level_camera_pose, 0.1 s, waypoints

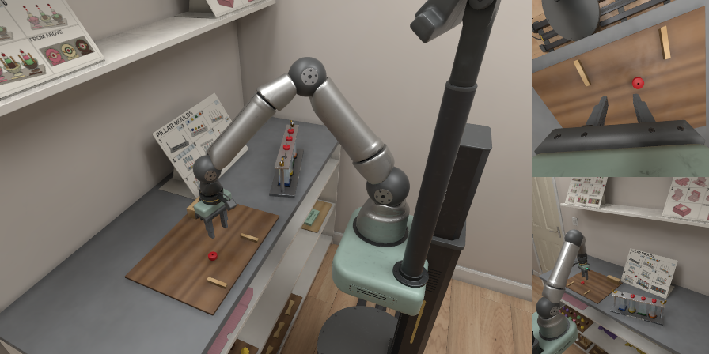R -186 752 818, 1 100 0, -64 1 -77, 45. Camera 1671, -3 57 82, 100 5 0
R454688454501600500436501423045

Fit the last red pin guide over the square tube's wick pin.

R449694445500600500435500424045
